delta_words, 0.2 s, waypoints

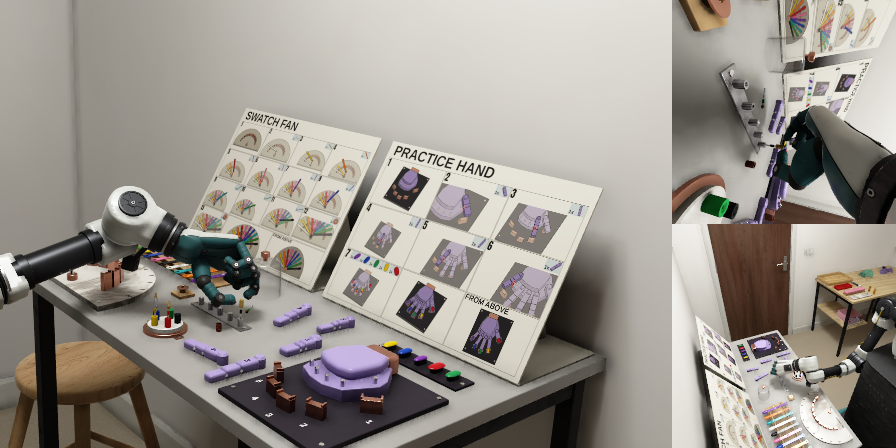R -119 466 1235, 58 63 -53, 72 -9 68, 7, tips 17 31 106, 18 63 108, 7 43 74, -10 40 66, -21 39 60. Base. Camera 509, 1 26 97, 100 -5 0

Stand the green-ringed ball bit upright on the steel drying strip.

R left 2 up 14 away 2 tipaway 7 cw 7 tipleft 3 open 1t500501501i500500500m500500500r500500500l500500500 B500500500
